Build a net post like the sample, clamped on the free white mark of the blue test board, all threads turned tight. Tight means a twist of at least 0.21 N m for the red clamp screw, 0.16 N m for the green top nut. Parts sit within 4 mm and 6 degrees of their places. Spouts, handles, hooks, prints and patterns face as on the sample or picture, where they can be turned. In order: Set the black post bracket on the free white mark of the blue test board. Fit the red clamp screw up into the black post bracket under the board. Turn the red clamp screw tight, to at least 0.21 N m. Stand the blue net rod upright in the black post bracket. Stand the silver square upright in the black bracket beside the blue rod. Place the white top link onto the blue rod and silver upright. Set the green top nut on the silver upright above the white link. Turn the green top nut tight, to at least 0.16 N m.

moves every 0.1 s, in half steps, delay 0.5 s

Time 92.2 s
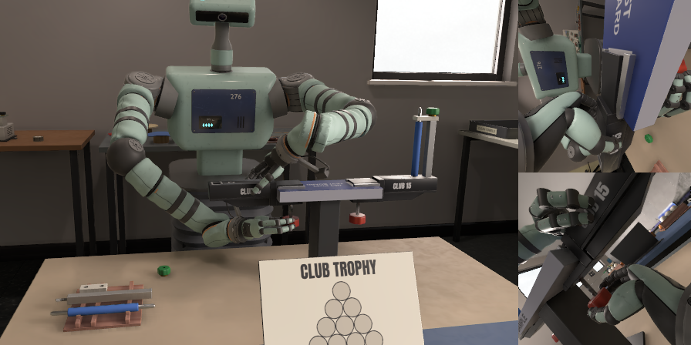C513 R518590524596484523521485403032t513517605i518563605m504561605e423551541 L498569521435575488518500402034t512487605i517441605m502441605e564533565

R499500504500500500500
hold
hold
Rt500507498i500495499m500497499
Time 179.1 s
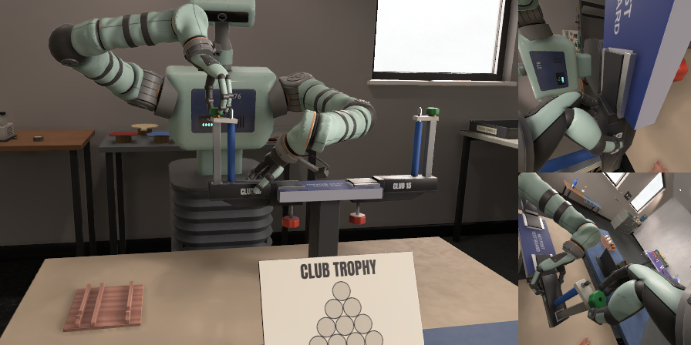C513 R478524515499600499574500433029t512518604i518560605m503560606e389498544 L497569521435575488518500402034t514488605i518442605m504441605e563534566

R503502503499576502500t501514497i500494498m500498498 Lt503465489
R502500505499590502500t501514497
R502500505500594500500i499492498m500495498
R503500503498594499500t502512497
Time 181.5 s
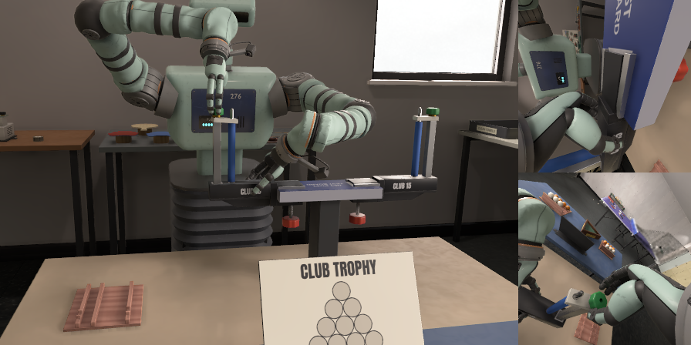C513 R478524515499600500513500401036t513515605i518563606m503564605e398484547 L497569521435575488518500402034t513488605i518442605m503441605e563534566

R503502503501482498500t500500499m500494500
Ri500499500m500494500
R502502505500508500500t500502499i500497499m500499499
R502502505500542500500t500508499i500495499
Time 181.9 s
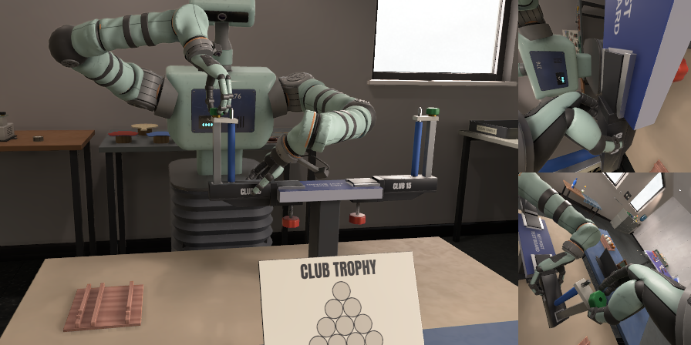C513 R478524515499600499574500433028t513519605i518559606m503560606e389498544 L497569521435575488518500402034t513488605i518442605m503441605e563534566

R502500505499576502500t501513498i500492498m501499499
R502500505500590500500t501514498i499492498m501497499
R503500503500594500500t502513497i499491497m500496499
R503500503500594500500i499490497
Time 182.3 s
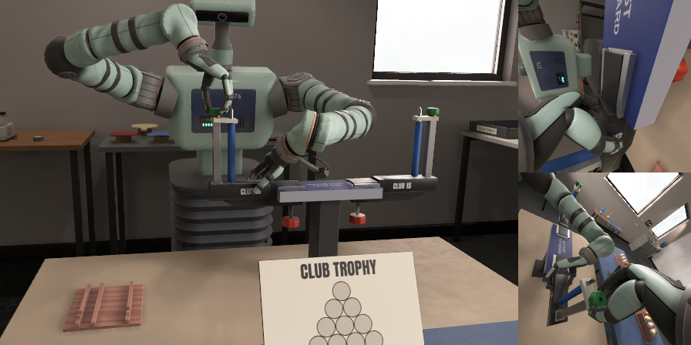C513 R478524515500600500583500445025t513518604i518557606m503554606e388499544 L497569521435575488518500402034t513488605i518442605m503441605e563534566

R503500503500594500500
R503500503499596502500
R501500503499596502500
R501500503499594502500
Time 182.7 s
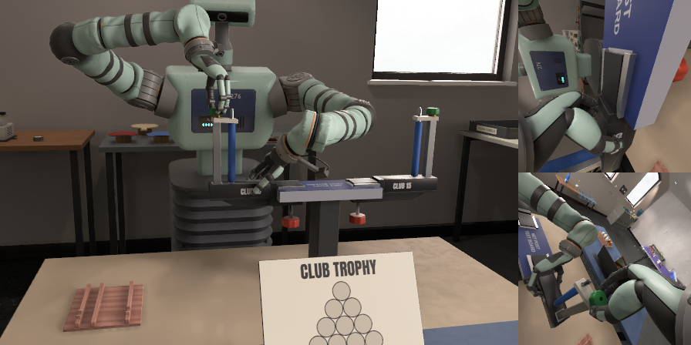C513 R478524515500600501542501409022t512521604i518556606m504555605e396486547 L497569521435575488518500402034t513488605i518442605m504441605e563534565

R502500505499588502500
R502498505498554499500e559486519
R501498503498518499500
hold
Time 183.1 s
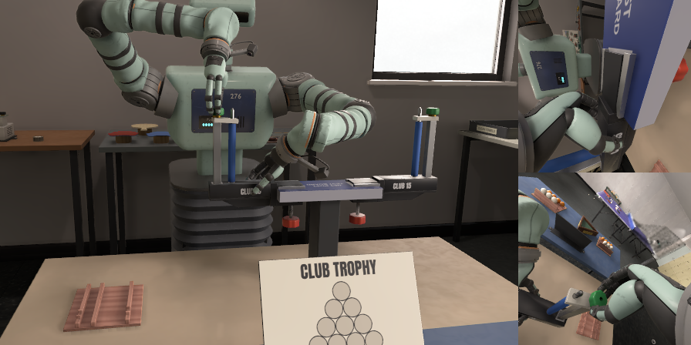C513 R478524515500600501471501404022t512521604i518556606m503555605e414471553 L497569521435575488518500402034t513488605i518442605m504441605e563534565

hold
R501502504t503510498i500493498m500498499
Rt501503500i500498500m500499500
Rt500499500i500501500m500501500
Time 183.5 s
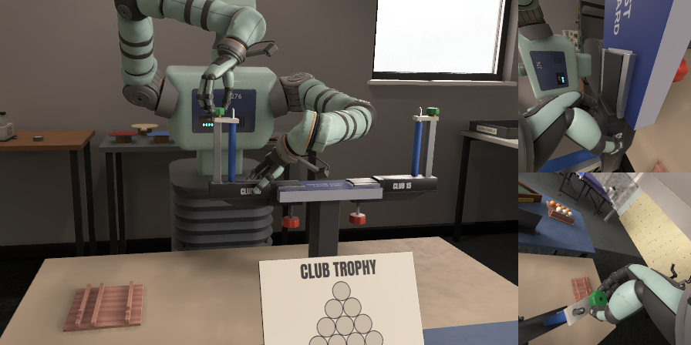C513 R478524515500600500428500430022t512521604i518556606m503555605e426467558 L498569521434575488518500402034t513488605i518442605m503441605e563534565

R501500504500492500500i500501500
R501502504500458500500t500498500i500502500m500502500
R501502503500424500500t500498500i500502500m500503500
R501500504500408500500t500495500i500507500m500507500
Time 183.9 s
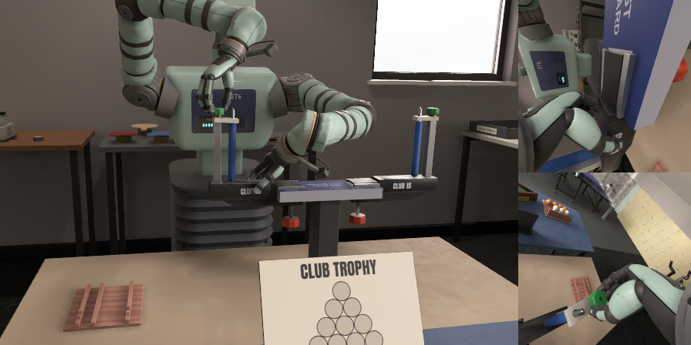C513 R478524515500600500428500431023t512520604i518556606m503555605e426467558 L498569521435575488518500402034t513488605i518442605m503441605e563534565

R501500504500406500500m500507500e408566459
R501502503500408500500t500498500
R499502502500408500500i500501499
R501502504500406500500
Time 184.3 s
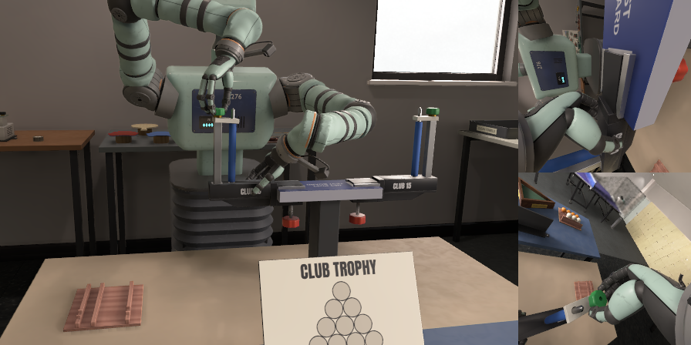C513 R478524515500600501452501412027t512518605i518559606m503557605e417470554 L498569521434575488518500402034t513488605i518442605m503441605e563534565

R501502504501406498500t501504500i499496500m501497500
R501502503501406498500t501506500i499495500m501495500
R503502503500412500500i500495500m500495500
R503502503500446500500t500505500i500495500m500495500
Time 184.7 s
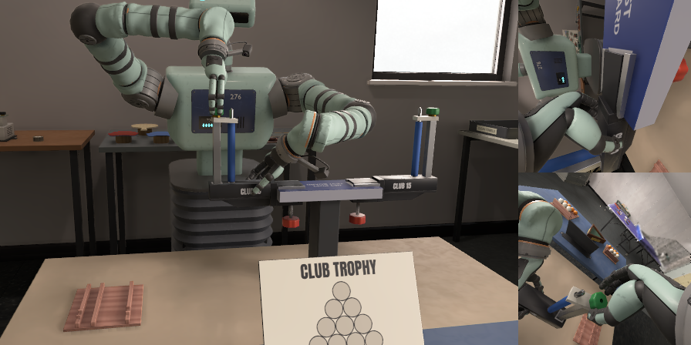C513 R478524515499600500521500402037t512514605i518564606m503564605e399484547 L498569521435575488518500402034t513488605i518442605m503441605e564534565

Rt500504500i500495500m500495500
Rt500499500i500499500m500495500
R502502505502508501500t500503499i500498499m500499499
R503502503502540501500t500509498i500496499m500499499
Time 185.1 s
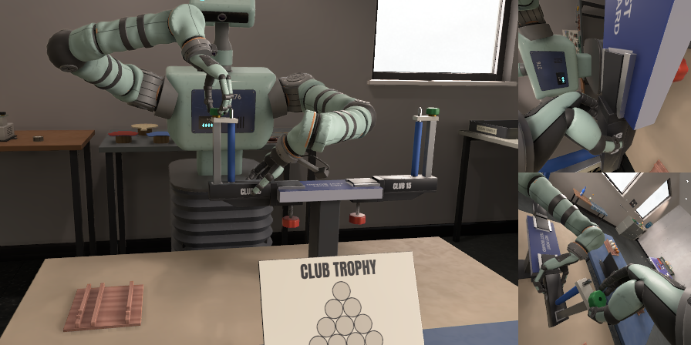C513 R478524515500600499579500439028t513519605i518560605m504560605e389499544 L497569521435575488518500402034t513488605i518442605m504441605e564534565

R503502503500576500500t501513497i500494499m500499499
R502500505500592500500t501511498m500498499
R502500505500594500500m500497499
R503500503498594499500t501511497i499492498m500496499
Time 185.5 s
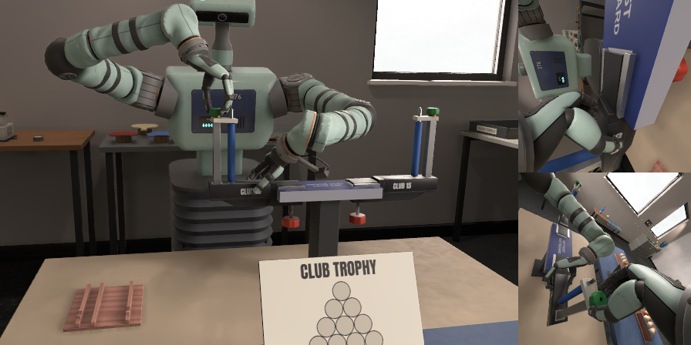C513 R478524515500600500582500443025t513519605i518557605m503556606e389500544 L497569521435575488518500402034t513488605i518442605m504441605e564534565

R501500503497594501500t502512497
R501500503499594502500
R503500503500594500500
R503500503499594502500
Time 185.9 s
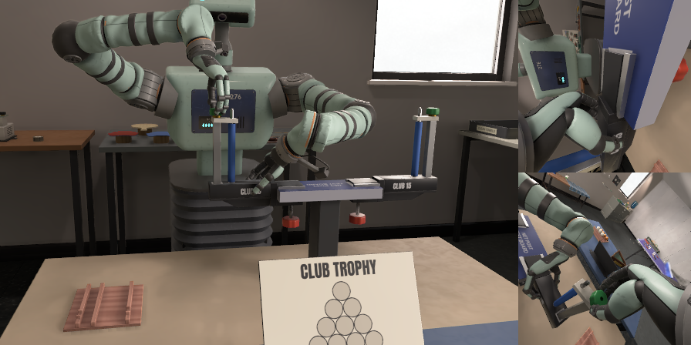C513 R478524515500600501533501406023t513521604i518557606m503557605e396487547 L497569521435575488518500402034t513488605i518442605m504441605e563534565

R501500504499588502500t501509498i500494498m500497499
R501498504500556500500t500503500i500498500m500499500
Rt500499500i500501500m500501500
Rt500499500i500501500m500502500
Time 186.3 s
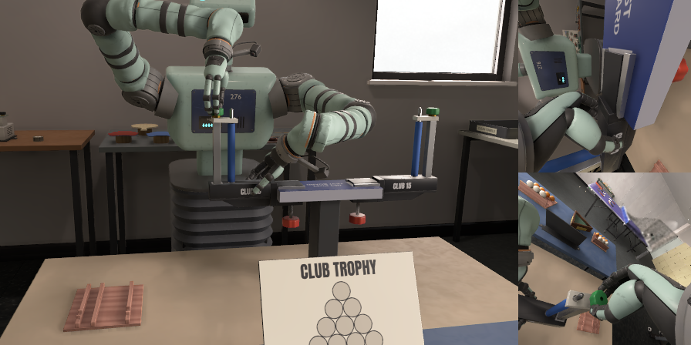C513 R478524515501600501463501407023t513522604i517557605m503557605e413472553 L497569521435575488518500402034t513488605i518442605m504441605e563534565

R501502503499492502500t500499500i500502500m500502500
R503502503499458502500t500498500i500503500m500503500e459520477
R501502504500424500500t500495500i500505500m500505500
R499502504501408498500
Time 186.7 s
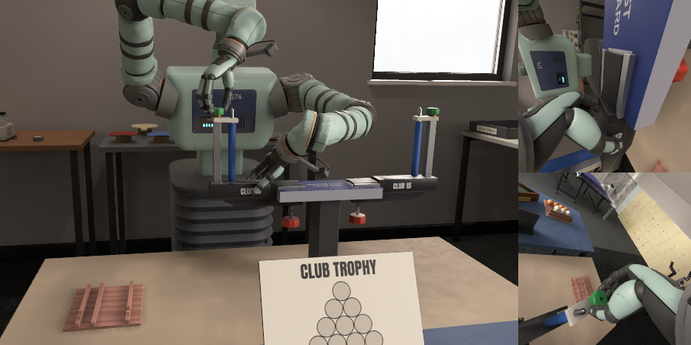C513 R478524515500600501428501431025t512520605i518558606m503558605e426467558 L498569521434575488518500402034t513488605i518442605m503441605e563534565

R499500504501406498500
R501500504500406500500t501499500
R501502503500406500500
R501502503501406498500
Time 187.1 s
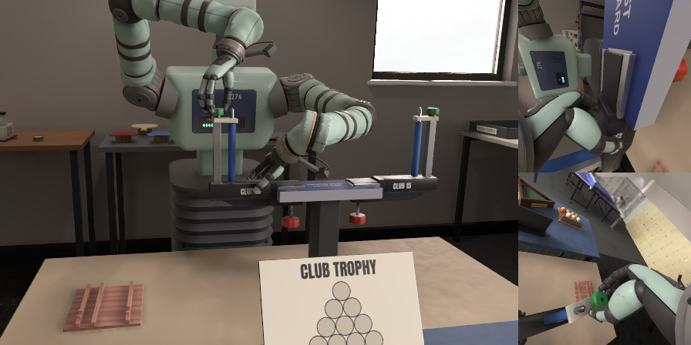C513 R478524515499600501452500412031t512518605i518562606m503561605e417470554 L498569521434575488518500402034t513488605i518442605m503441605e563534565

R501502504501406498500t500504500i500496500m500497500
R501502504500406500500t500506500i500494500m500495500
R503502503500412500500i500494500m500495500
R504502501501446498500t500505500i500494500m500495500
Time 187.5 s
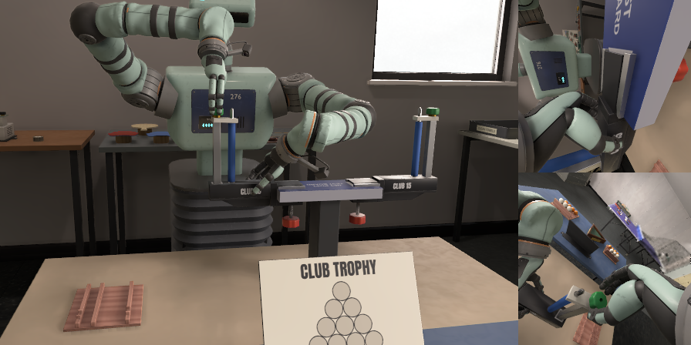C513 R478524515499600500522501402036t513515605i518564606m503564605e399484547 L497569521435575488518500402034t513488605i518442605m503441605e564534565

Rt499500500i500494500m500495500
Ri500499500m500495500
R502502505500508500500m500494500
R502502505500542500500t500503499i500497499m500499499
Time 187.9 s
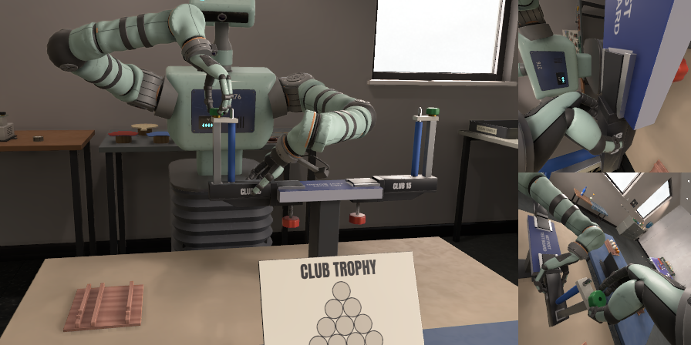C513 R478524515499600500579500439027t513519605i518559606m503560605e389498544 L497569521435575488518500402034t513488605i518442605m503441605e564534565

R502502505500576500500t501509499i500493499m501499499
R502500505499590502500t501513498i500491498m501498499
R503500503500594500500t502515496i500490497m500496498
R503500503500594500500
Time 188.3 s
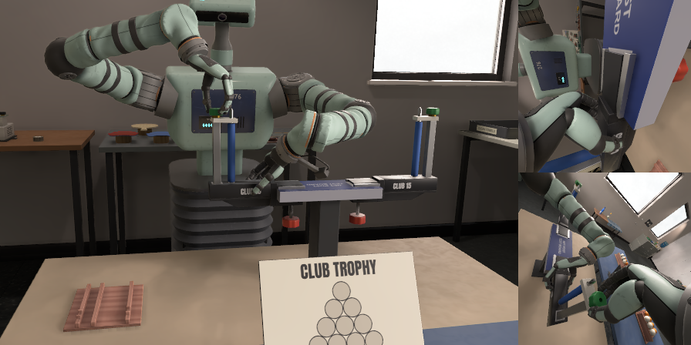C513 R478524515500600500583500444025t512518605i518557606m503555606e389500544 L497569521435575488518500402034t513488605i518442605m503441605e564534565

R501500503499594502500m500495498
R501500503499594502500t502514497 Lt502465489m501512495
R503500503500596500500
R503500503499596502500
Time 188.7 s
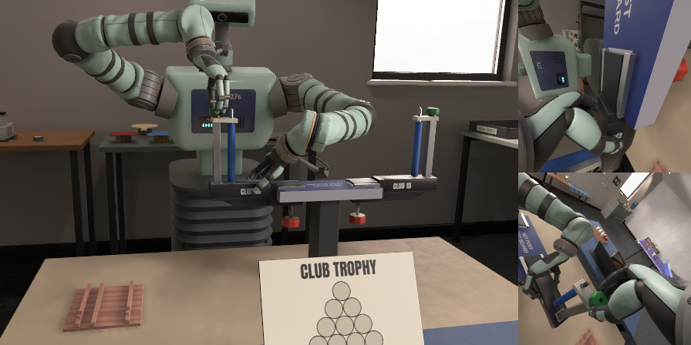C513 R478524515500600501533501406023t512520605i518555606m504555605e396487547 L497569521435575488518500402034t513488605i518442605m504441605e563534565

R501498504499588502500e593466531
R501498504497554501500
hold
R501500504500502500500
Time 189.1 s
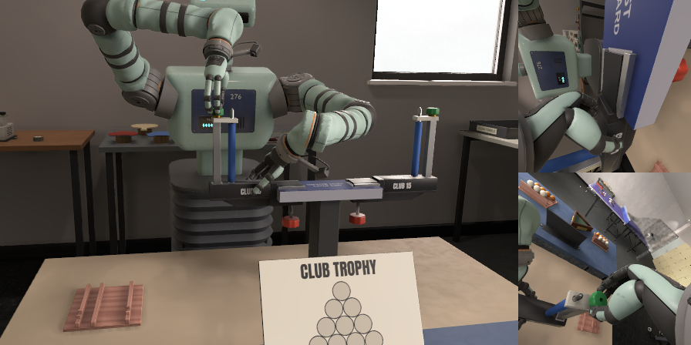C513 R478524515501600501463501407022t512519604i519554605m503555605e413472553 L497569521435575488518500402034t513488605i518442605m504441605e563534565

hold
hold
R501502503t502511498i499494498m500497499
Rt501504500i500498500m500499500e505498504
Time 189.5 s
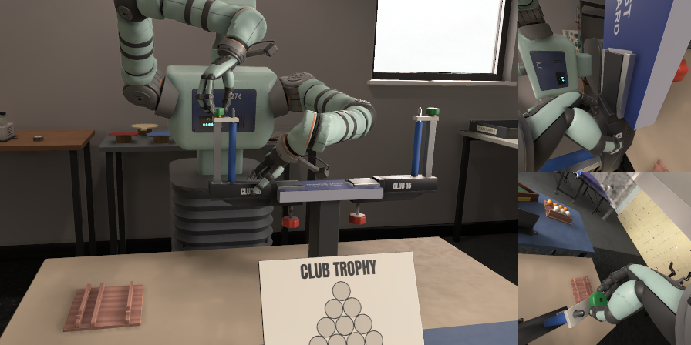C513 R478524515500600500428500431022t512520605i519554605m503555605e426467557 L497569521434575488518500402034t513488605i518442605m504441605e563534565

Rt500499500i500501500m500501500
R501500504500492500500t500499500i500501500m500501500e499496504
R501502504500458500500t500498500i500501500m500502500
R501502504500424500500t500498500i500502500m500503500
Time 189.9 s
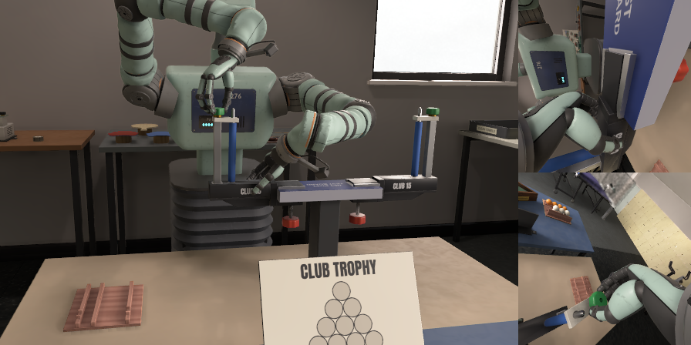C513 R478524515500600500428500431023t513519605i519555605m503555605e426467557 L498569521435575488518500402034t513488605i518442605m505441605e563534566

R501502504500410500500t500495500i500507500m500506500
R501500503500406500500t500497500i500507500m500506500e405566456
R501500503500406500500i499505500
R499502502501408498500
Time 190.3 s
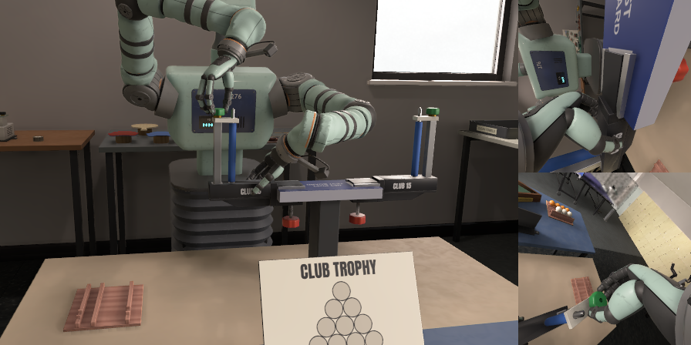C513 R478524515500600501438500421026t513518605i519556606m503557605e423466558 L498569521434575488518500402034t513488605i518442605m505441605e563534565

R501502504501406498500m500501500
R501502504500406500500t500505500i500496500m500497500
R501502503500406500500t500507500i500494500m500495500
R501502503501412498500i500493500m500495500
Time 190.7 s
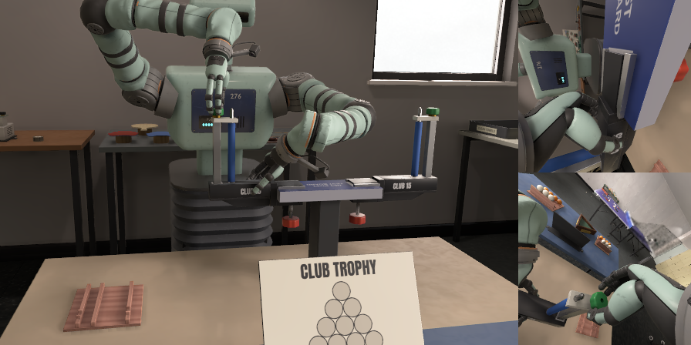C513 R478524515499600500504500400036t513514605i518563606m503563605e403479549 L497569521435575488518500402034t513488605i518442605m505441605e563534566

R501502503501446498500t500506500i500493500m500495500
Rt500503500i500493500m500495500
Rt500500499i500498499m500495500
R504502506502508501500t500504499i500496499m500499500 Lt504465489m500511496
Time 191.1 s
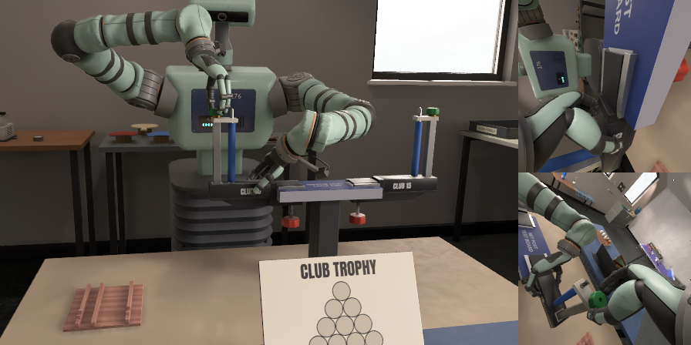C513 R478524515499600500569500427030t513518605i518560606m503561605e390494545 L497569521435575488518500402034t513488605i518442605m505441605e563534566

R503502503502546501500t500510498i500494498m500500499
R503502503500586500500t501515497i499492498m500499499
R502502505499602502500t502516496i499491497m500497498
R502500505499598502500i499490497
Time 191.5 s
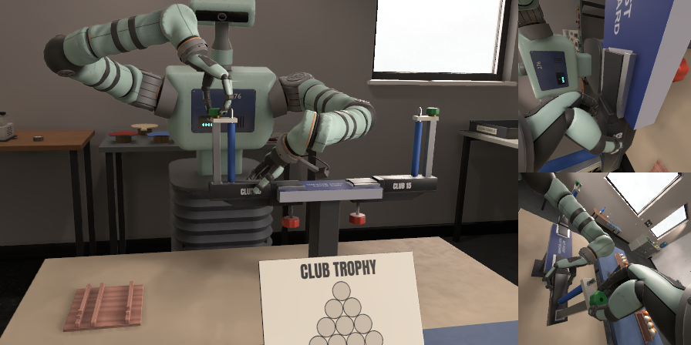C513 R478524515500600500584500446024t513519605i518555606m503556606e388498544 L497569521435575488518500402034t513488605i518442605m505441605e563534566

R501500503497564501500m501496499
hold
hold
R501500503
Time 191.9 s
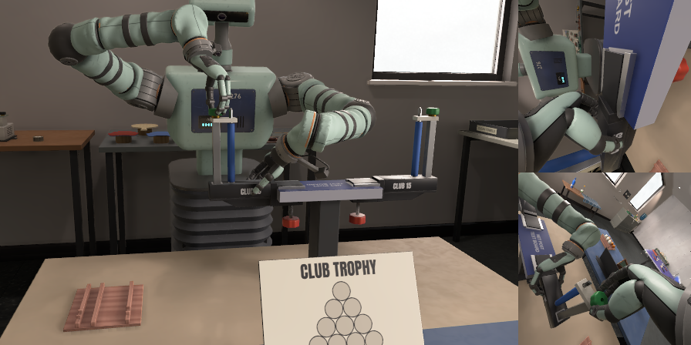C513 R478524515500600501544501410022t512521605i518555606m503556605e394488547 L497569521435575488518500402034t514488605i518442605m505441605e563534566

R503500503500506500500
R502500505500536500500
R502500505500568500500
R503500503500584500500
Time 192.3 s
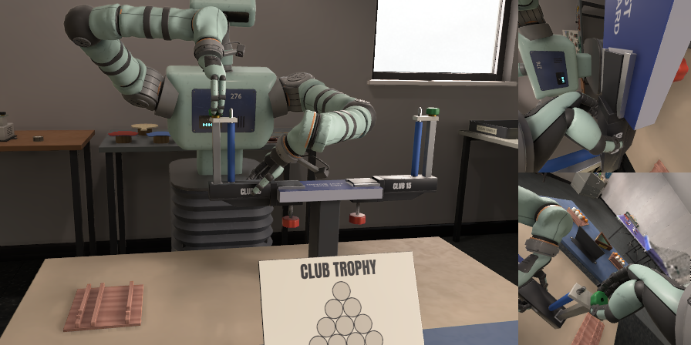C513 R478524515500600500518500402021t512521605i518555606m504557605e399482548 L497569521435575488518500402034t514488605i518442605m505441605e563534565

R503500503499586502500
R501500503497586501500
R501500503497580501500
R501500503498550499500
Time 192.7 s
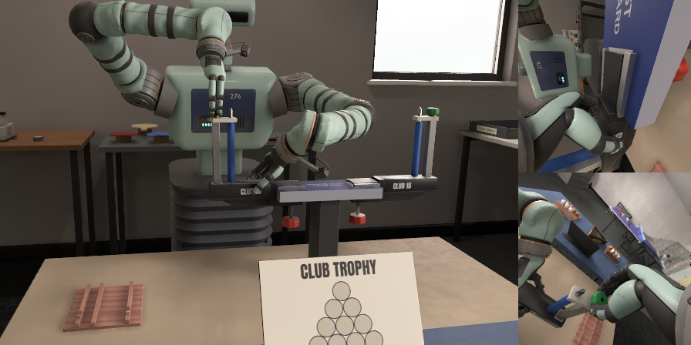C513 R478524515500600501491501400021t512521605i518555606m504557605e406476550 L497569521435575488518500402034t514488605i518442605m505441605e563534566

hold
hold
hold
Rt502510498i500493498
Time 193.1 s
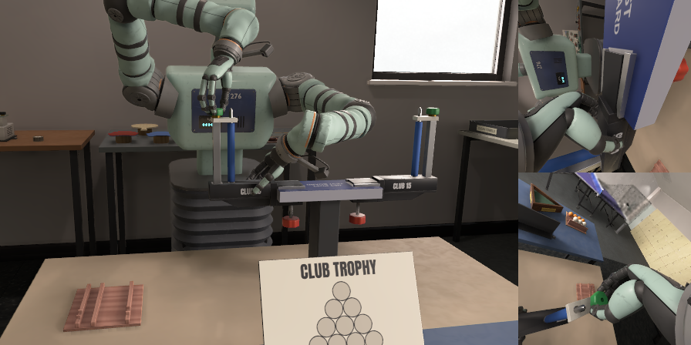C513 R478524515500600500433500426021t512521605i518555606m504557605e425466558 L497569521434575488518500402034t514488605i518442605m505441605e563534565

Rt501504500i500497500m500499500
R501502504500498500500t500499500i500501500m500501500
R501502504500492500500t500499500i500501500m500502500
R501502503502460501500t500499500i500502500m500502500e459520477
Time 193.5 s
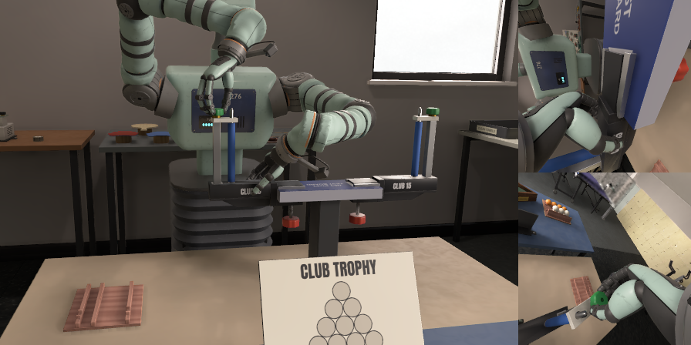C513 R478524515500600500428500431021t512521605i518555606m504557605e427466559 L497569521435575488518500402034t514488605i518442605m505441605e563534565

R501502503500424500500t500498500i500502500m500503500
R499502504500408500500t500495500i500507500m500506500
R501502504500406500500t500495500
R501502504500406500500m500503500
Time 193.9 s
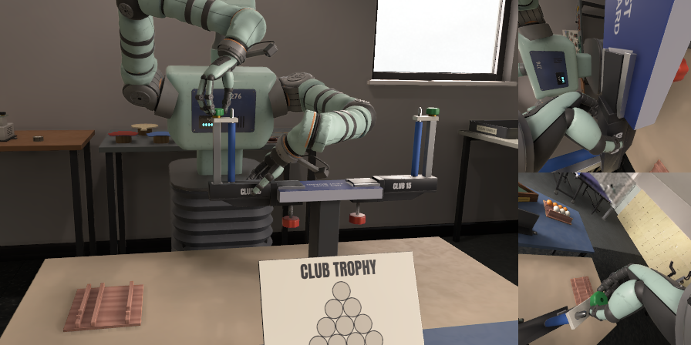C513 R478524515500600500430500429025t512519605i518556606m504558605e426466559 L497569521434575488518500402034t514488605i518442605m505441605e563534565

R501500503500406500500
R501500503501406498500
R501502503501406498500t500506500i499495500m500497500
R501502503500406500500t500508500i499493500m500495500
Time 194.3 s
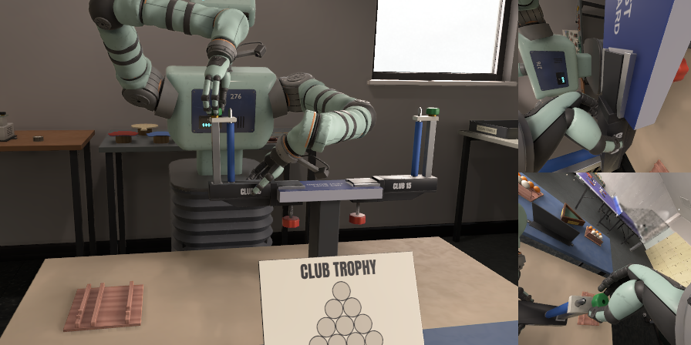C513 R478525515500600501486501401034t512516605i518562606m504563605e407475551 L497569521435575488518500402034t514488605i518442605m505441605e563534565

R503502503500414500500t500508499i500493499m500495500
R503502503501446498500t500507499i500492499m500495500
Rt500501500i500498500m500495500
Rm500495500
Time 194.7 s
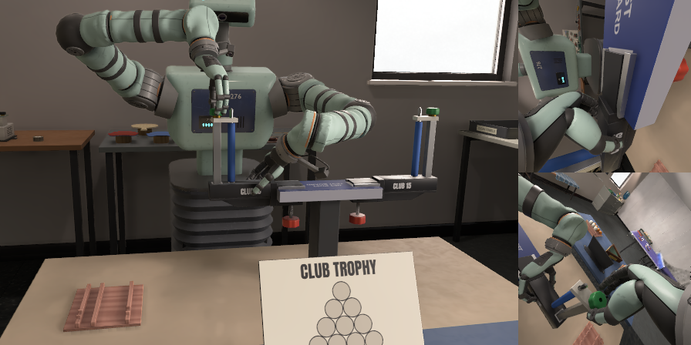C513 R478524515499600500555500416035t513515605i518563606m504563605e392490546 L497569521435575488518500402034t514488605i518442605m505441605e563534565

R502502505500508500500t500503499i500497499m500500499
R502502505500546500500t500509498i500494498m500499499
R503502503502586501500t501512497i500493498
R505502504500604500500i500493498m500497499
